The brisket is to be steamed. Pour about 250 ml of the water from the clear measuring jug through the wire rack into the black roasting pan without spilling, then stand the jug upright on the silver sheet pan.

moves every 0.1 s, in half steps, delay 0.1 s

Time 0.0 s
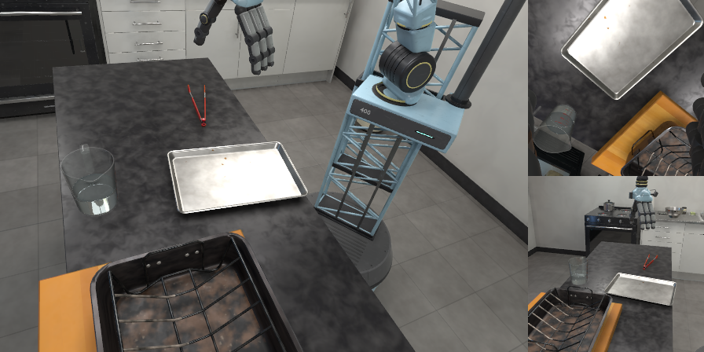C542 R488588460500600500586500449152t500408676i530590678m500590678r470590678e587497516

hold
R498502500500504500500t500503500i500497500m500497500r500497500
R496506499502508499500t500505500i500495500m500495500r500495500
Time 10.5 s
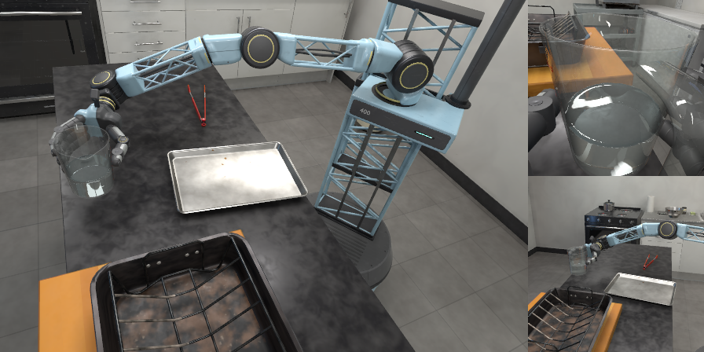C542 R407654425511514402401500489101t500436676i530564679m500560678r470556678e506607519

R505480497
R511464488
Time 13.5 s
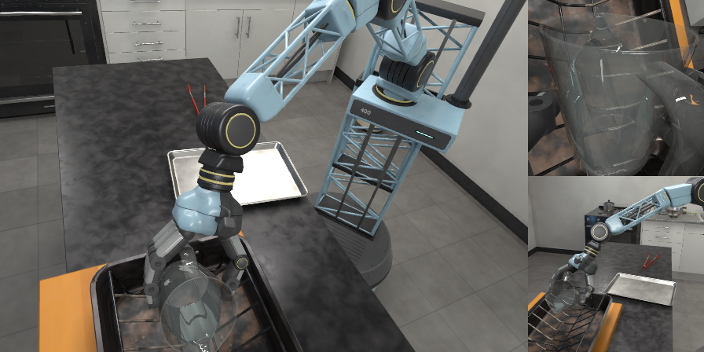C542 R484643335487582444406472481101t500436676i530564679m500560678r470556678e563543456

R502500499507500504500
R502500499507500504500
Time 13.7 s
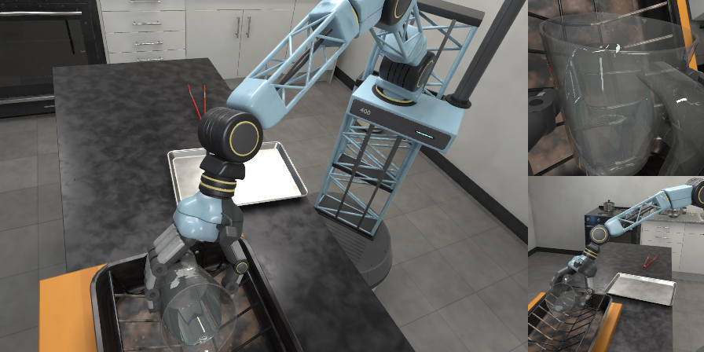C542 R484643335485583447406471480101t500436676i530564679m500560678r470556678e564544454

R502498499507502504500
R502498499507502504500
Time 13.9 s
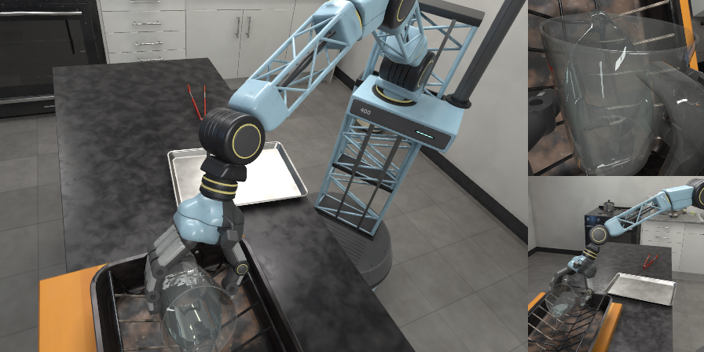C542 R484644334485584448407470480101t500436676i530564679m500560678r470556678e565544453

R502496500505500503500
R502498500505500503500
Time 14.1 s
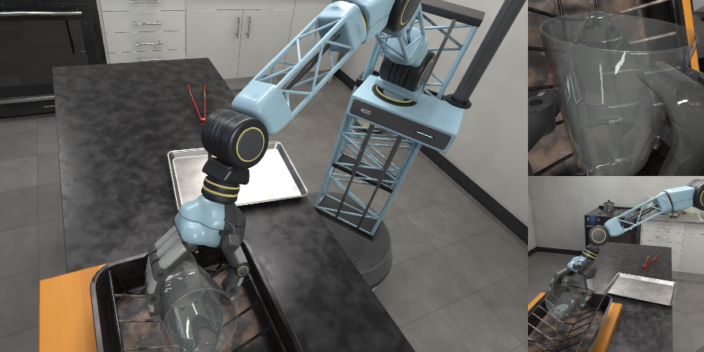C542 R484644334483586451407470479101t500436676i530564679m500560678r470556678e567545450

hold
R502496499502500500500
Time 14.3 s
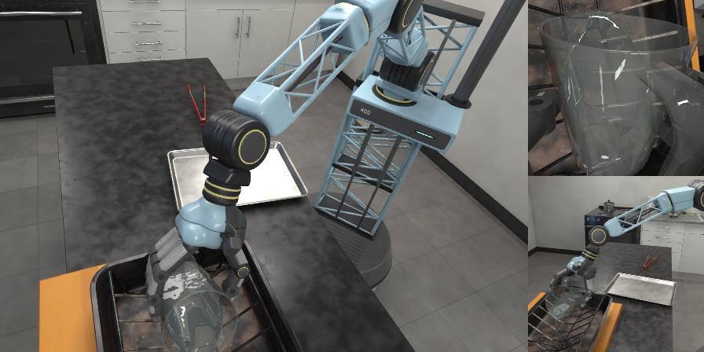C542 R484644334482586452407469479101t500436676i530564679m500560678r470556678e567545450

R500496500502500500500
R500496500
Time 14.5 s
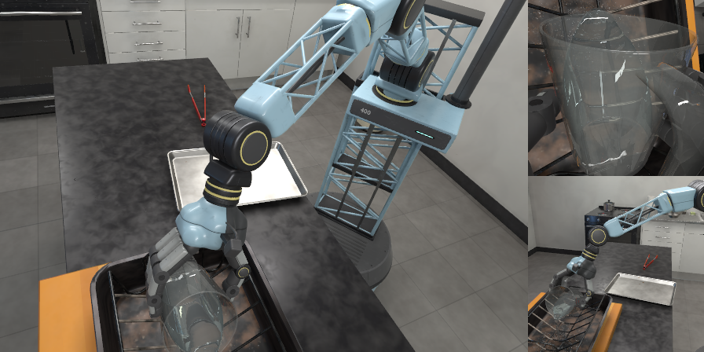C542 R484644334482587453407469479101t500436676i530564679m500560678r470556678e568546449

R502496500501500502500
R502496500
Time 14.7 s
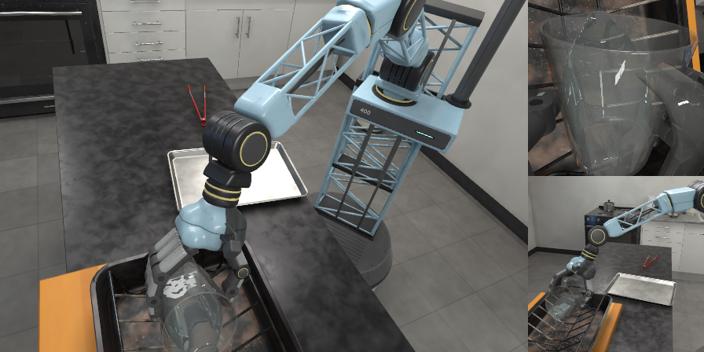C542 R484644334482587454407469478101t500436676i530564679m500560678r470556678e568546449

R502496500504500501500
hold
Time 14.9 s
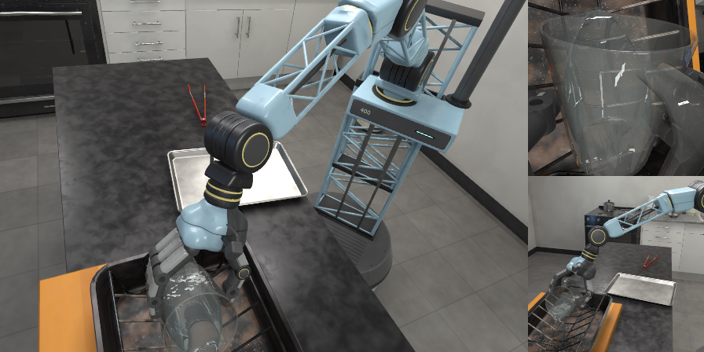C542 R484644334481587454408469478101t500436676i530564679m500560678r470556678e569546448

R500496500502500500500
R502498500501500502500
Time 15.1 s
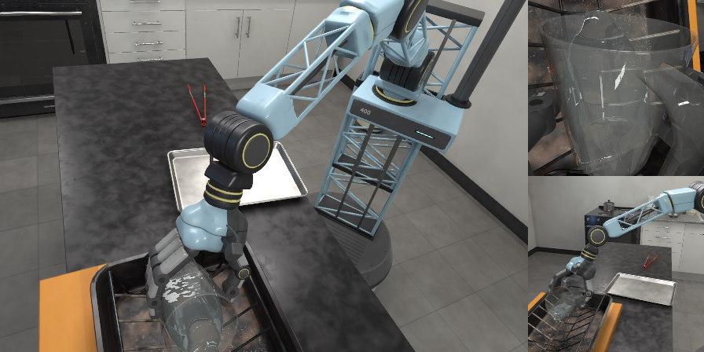C542 R484644334481588456408469478101t500436676i530564679m500560678r470556678e569547448

hold
R502496500502500500500
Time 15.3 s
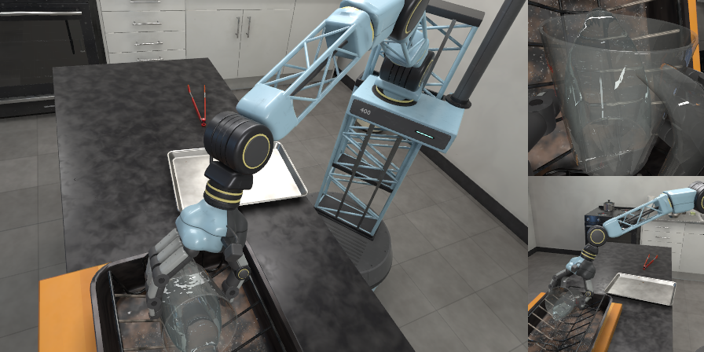C542 R484644334481588456408469478101t500436676i530564679m500560678r470556678e569547447

R500496500502500500500
R500496500502500500500
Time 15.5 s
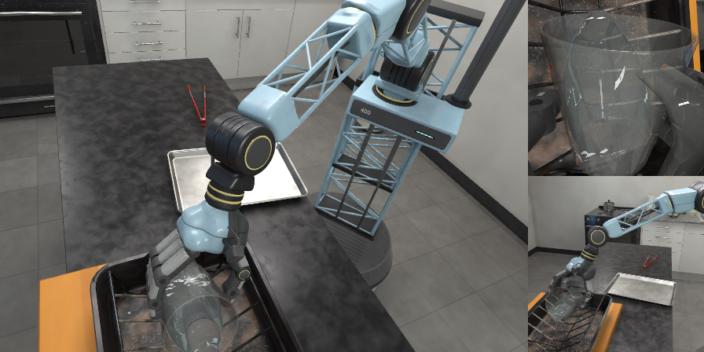C542 R484644333481588457408469477101t500436676i530564679m500560678r470556678e569547447

R502498500502500500500
R502496500501500502500
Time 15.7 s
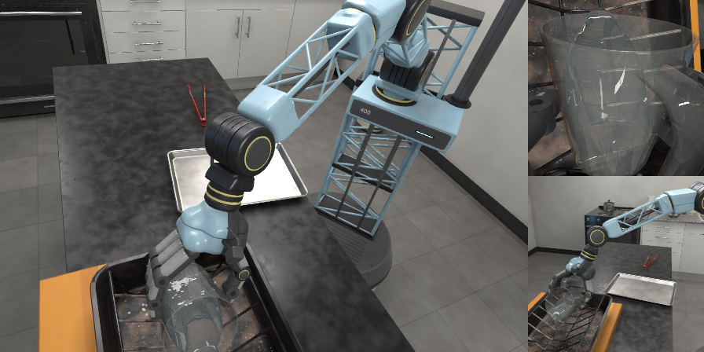C542 R484644333481588457408469477101t500436676i530564679m500560678r470556678e570547446

R502498500503500503500
hold
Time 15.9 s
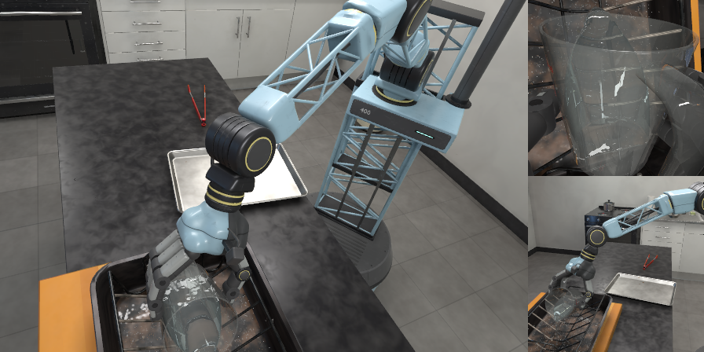C542 R484645333480588458408468477101t500436676i530564679m500560678r470556678e570547446

R500496500502500500500
R500496500502500500500
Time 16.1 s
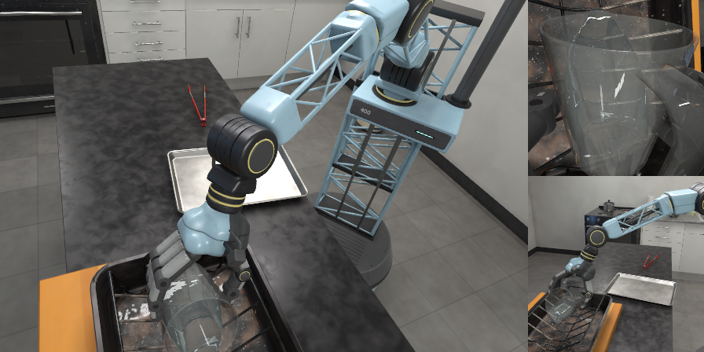C542 R484645333480589459408468477101t500436676i530564679m500560678r470556678e571548445

hold
R502496500502500500500
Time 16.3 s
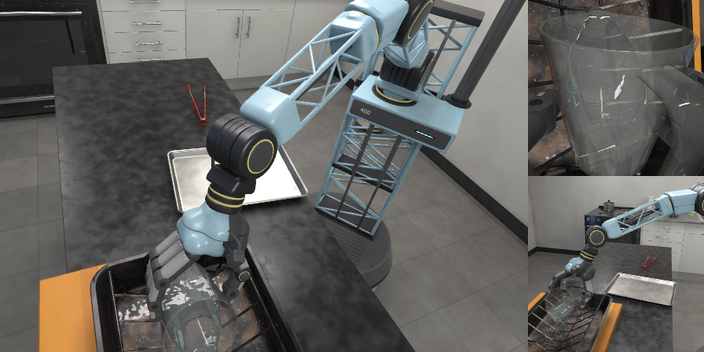C542 R484645333480589460408468476101t500436676i530564679m500560678r470556678e571548445

R502496500501500502500
R502496500501500502500
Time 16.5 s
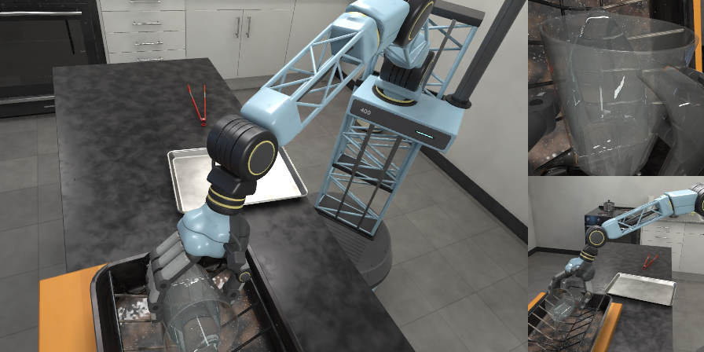C542 R484645333479589460408468476101t500436676i530564679m500560678r470556678e571548445

R502498499
R500496500502500500500
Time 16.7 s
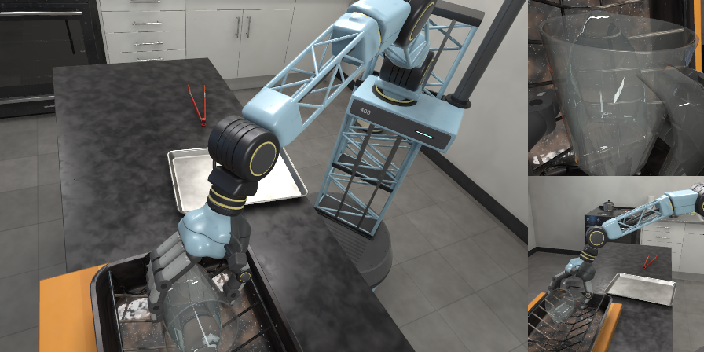C542 R485645333479589460409468476101t500436676i530564679m500560678r470556678e571548444

R500498500504500501500
hold
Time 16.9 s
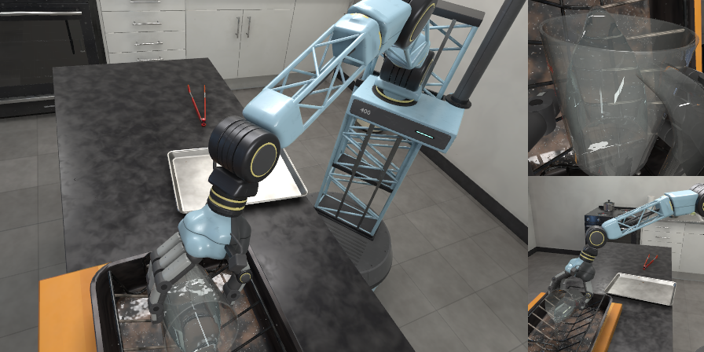C542 R484645333479590461409468476101t500436676i530564679m500560678r470556678e572549444

hold
hold
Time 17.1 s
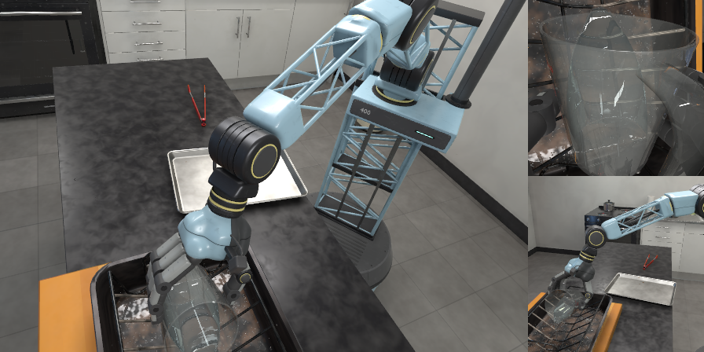C542 R485645332478590462409468475101t500436676i530564679m500560678r470556678e572550443

hold
R502498500501500502500
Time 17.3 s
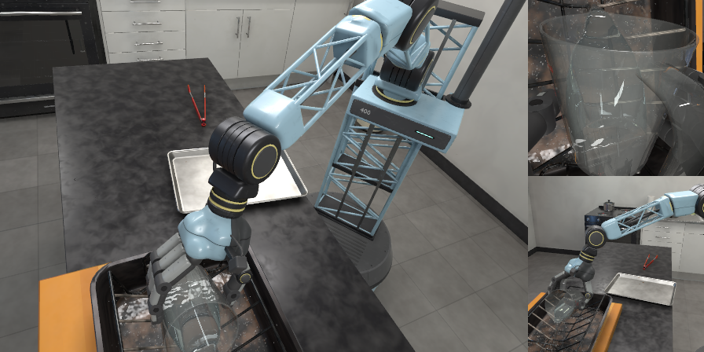C542 R485645333478590462409468475101t500436676i530564679m500560678r470556678e572550443

hold
R502498499502500500500
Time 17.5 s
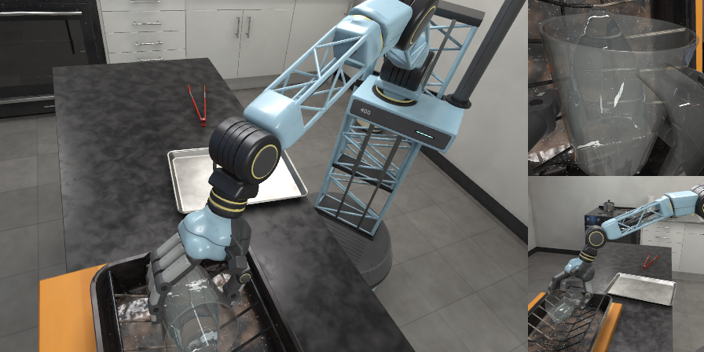C542 R485645332478590463409467475101t500436676i530564679m500560678r470556678e572550443

R500496500504500501500
hold
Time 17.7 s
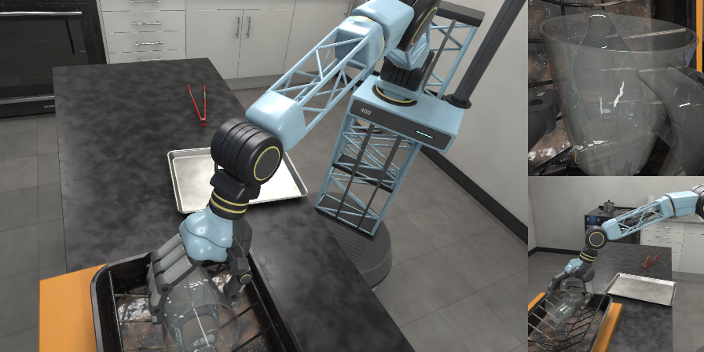C542 R485645332478590463409467475101t500436676i530564679m500560678r470556678e573550442

R502498499
R502498500502500500500
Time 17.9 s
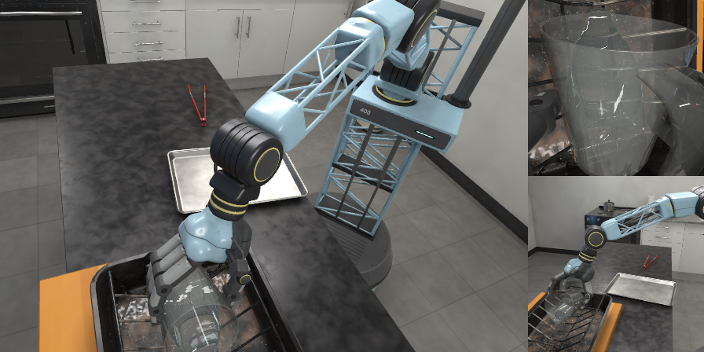C542 R485645332477591464409467474101t500436676i530564679m500560678r470556678e573551442

hold
R502498499503500503500
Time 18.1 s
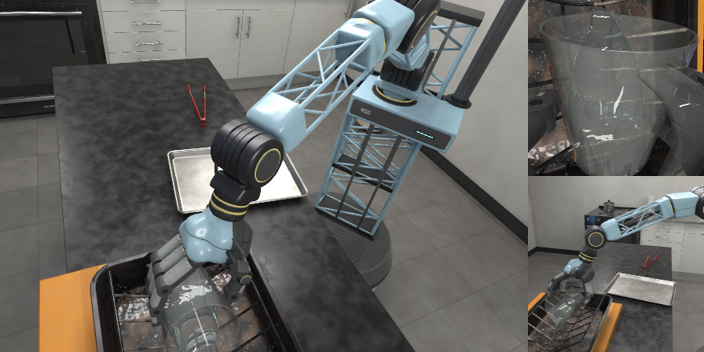C542 R485645332477591465409467474101t500436676i530564679m500560678r470556678e573551442

hold
hold
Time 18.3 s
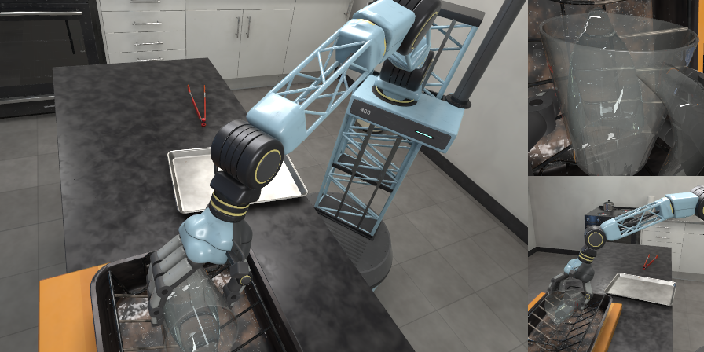C542 R485646332476591466409467474101t500436676i530564679m500560678r470556678e574552441

R500496500502500500500
hold
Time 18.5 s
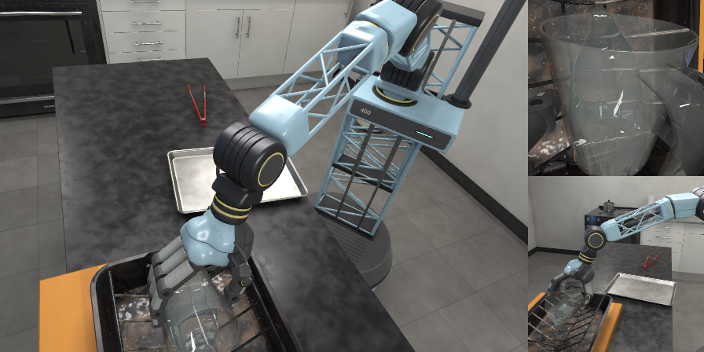C542 R485646332476591466409467474101t500436676i530564679m500560678r470556678e574552441

R500498498502500500500
R500498500502500500500
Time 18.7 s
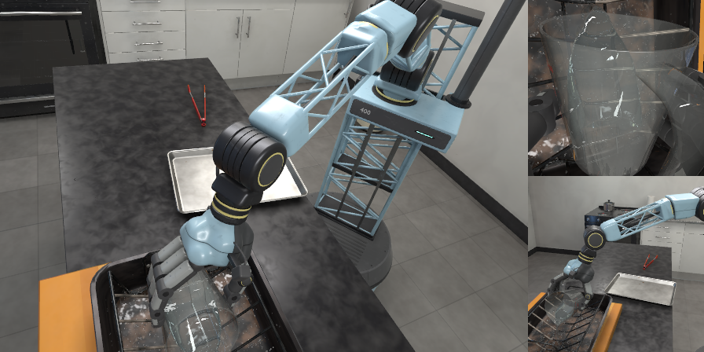C542 R485646332476591467410467473101t500436676i530564679m500560678r470556678e574553440

R500498500503500503500
R502498500
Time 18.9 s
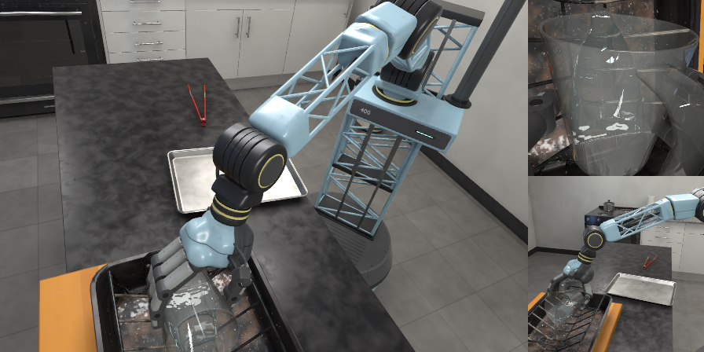C542 R485646332476592468410467473101t500436676i530564679m500560678r470556678e574553440

hold
hold
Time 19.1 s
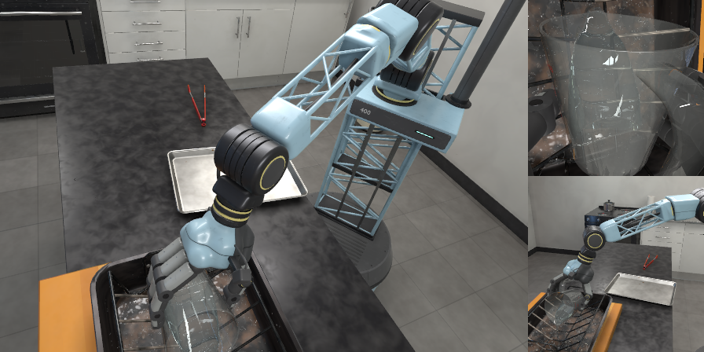C542 R485646331475592469410466473101t500436676i530564679m500560678r470556678e574553439

R499490504497500497500
R498480508489500493500
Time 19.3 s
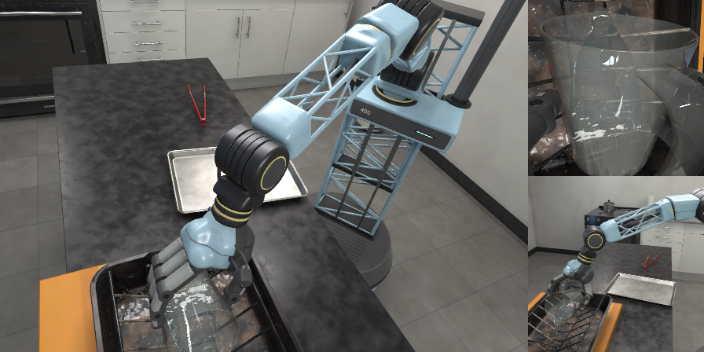C542 R485646332475592468410466473101t500436676i530564679m500560678r470556678e574553440

R493466515478500491500
R492456519468500487500
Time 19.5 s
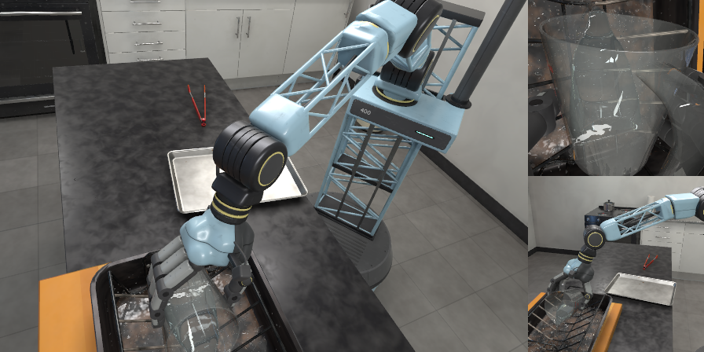C542 R485644332478591464409467475101t500436676i530564679m500560678r470556678e572548444

R492454519465500484500
R494454517465500484500
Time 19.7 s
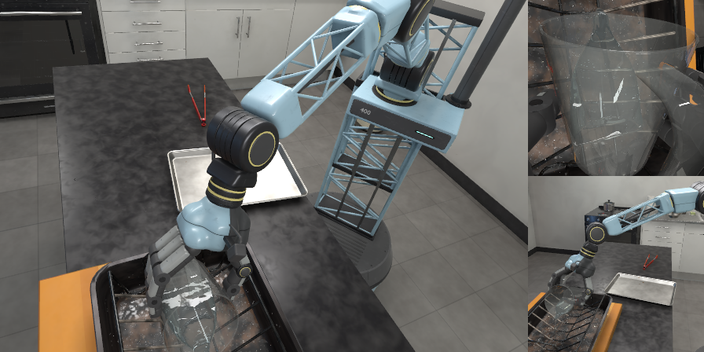C542 R484639334482586453407469479101t500436676i530564679m500560678r470556678e567543452

R496456518465500484500
R497456522465500484500
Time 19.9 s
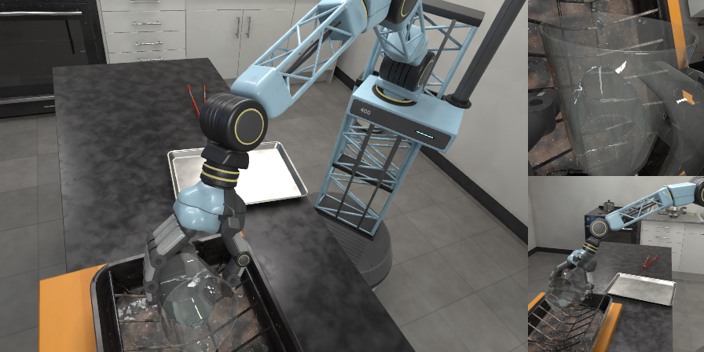C542 R484634335487581442406472483101t500436676i530564679m500560678r470556678e562538460

R498460536463500483500e448468591
R501464549462502485500e458464595
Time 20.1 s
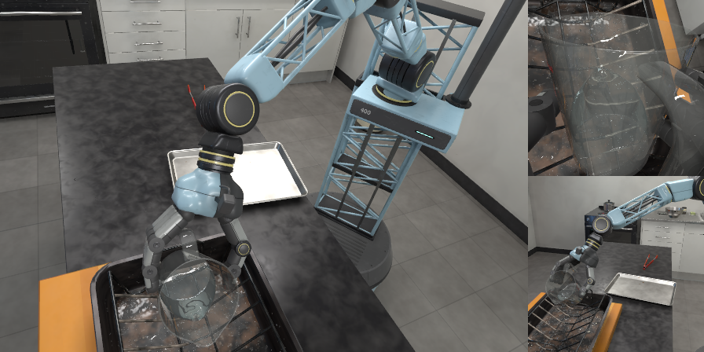C542 R484631336490575435404475485101t500436676i530564679m500560678r470556678e559537465

R506468561466504486500e466464595
R509474568470504487500e473468588
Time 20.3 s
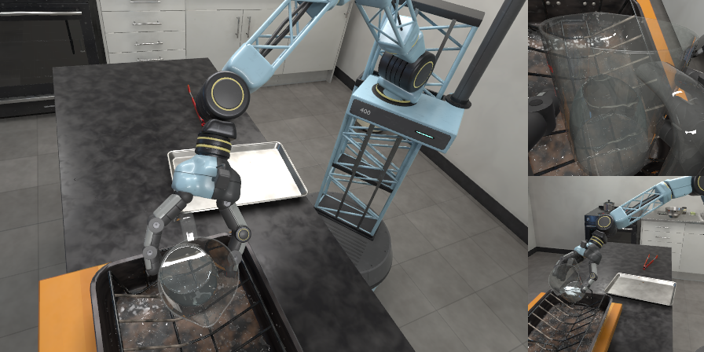C542 R484628341493566426403478489101t500436676i530564679m500560678r470556678e555533475

R508480574474504488500e481470582
R509486578476506490500e489470573
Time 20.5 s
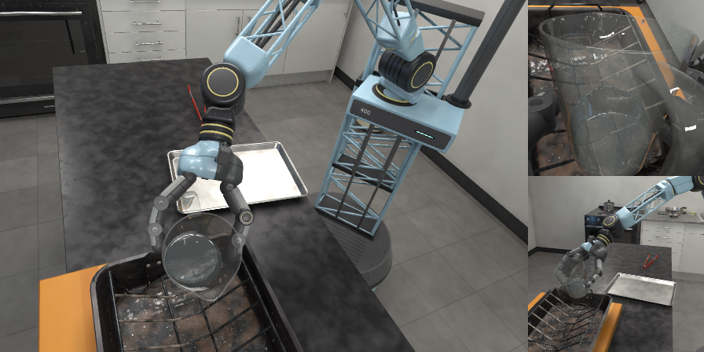C542 R485624350495557418402482494101t500436676i530564679m500560678r470556678e551528488

R510490582476506490500e494472569
R512494591476508490500e493476574
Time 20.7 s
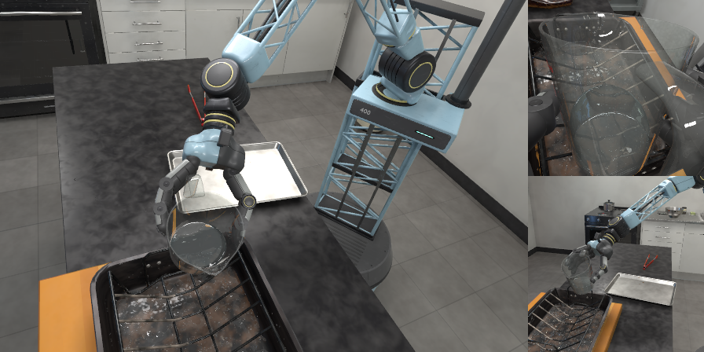C542 R486623358494549413401485499101t500436676i530564679m500560678r470556678e551524496

R513498604477508493500
R516500610477508493500
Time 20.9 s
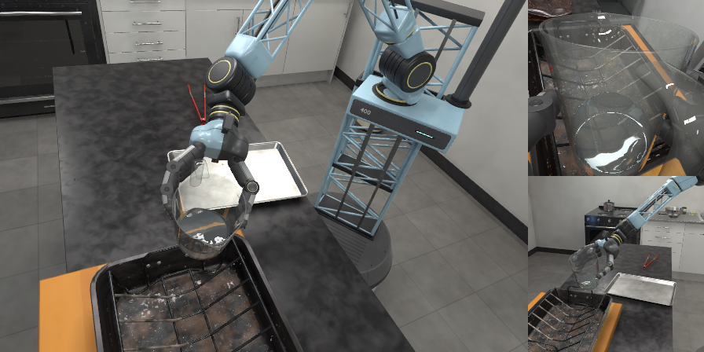C542 R487622368492542410401489503101t500436676i530564679m500560678r470556678e550522505

R516506610479508493500
R514512608481508494500
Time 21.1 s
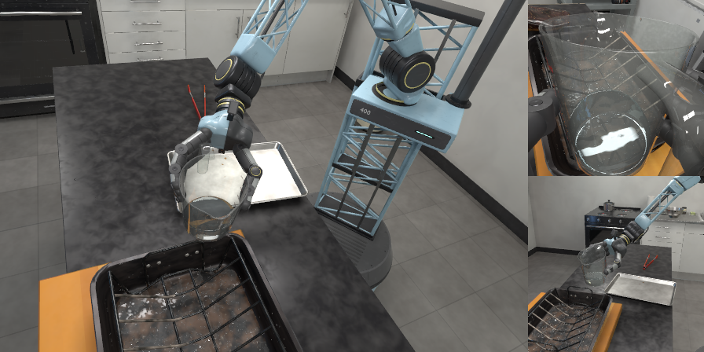C542 R488622377491536407401491506101t500436676i530564679m500560678r470556678e550520509

R514516608481508494500
R514518608482508496500
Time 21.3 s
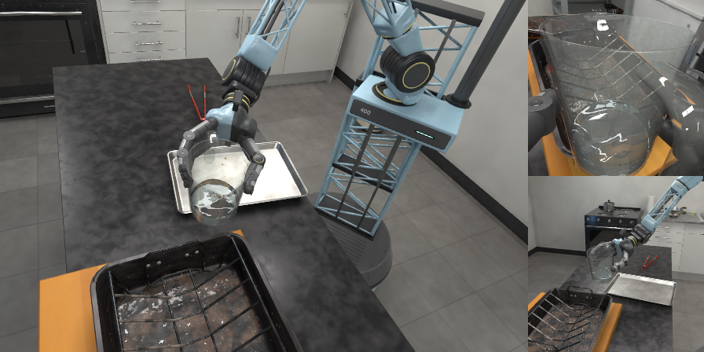C542 R490623389488530405401493511101t500436676i530564679m500560678r470556678e551519515

R514522608486508497500
R515526606488508497500
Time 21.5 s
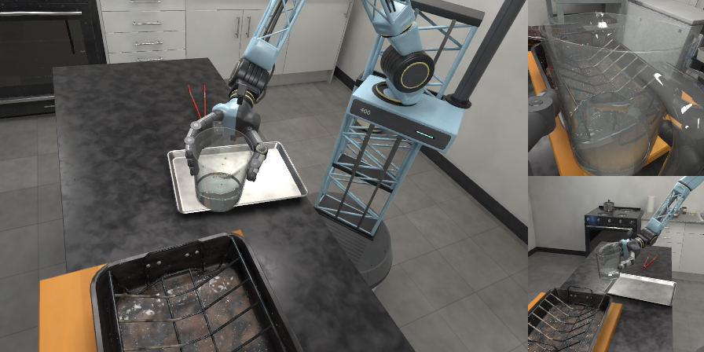C542 R491625400484524404401495515101t500436676i530564679m500560678r470556678e551518520

R515530606488508497500
R513534604490506498500
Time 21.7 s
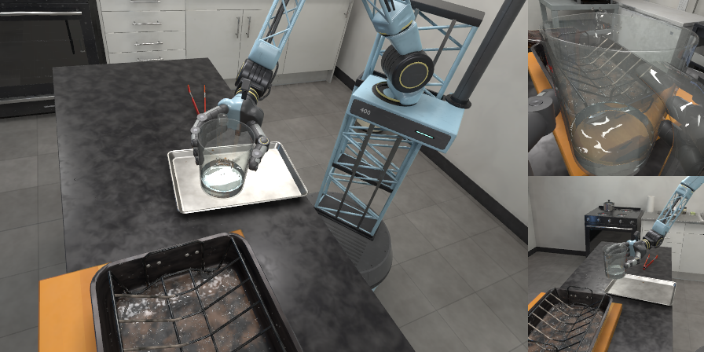C542 R493628415480519404402497520101t500436676i530564679m500560678r470556678e550518528

R511536603492506498500
R512540601494508499500e480516551
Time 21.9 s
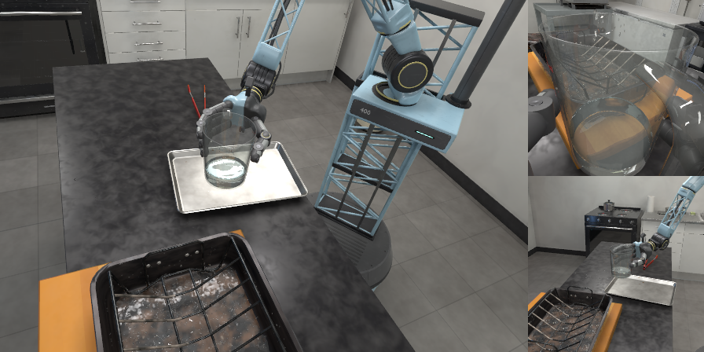C542 R494632426477516404403498523101t500436676i530564679m500560678r470556678e548519532

R512544601498508500500
R510550599499506498500
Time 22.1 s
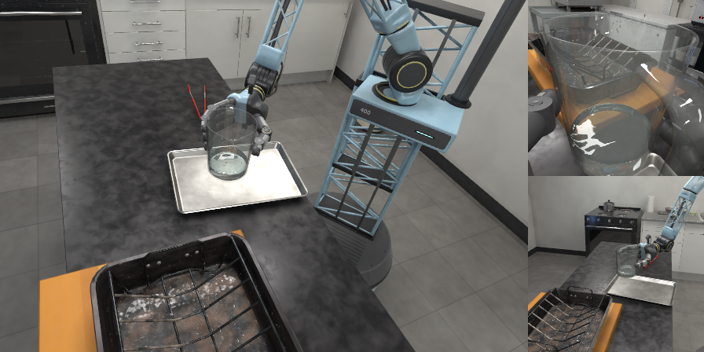C542 R495636437474515405404499527101t500436676i530564679m500560678r470556678e546521538

R511554595500504498500
R509566586500504500500
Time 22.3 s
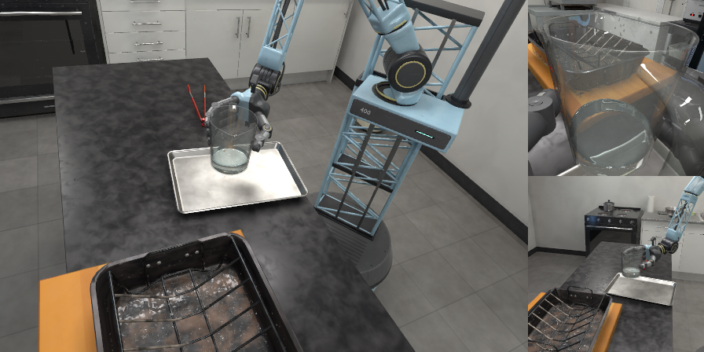C542 R496640445472515405404499528101t500436676i530564679m500560678r470556678e545522540

R509576576500504500500
R504586554e442574554
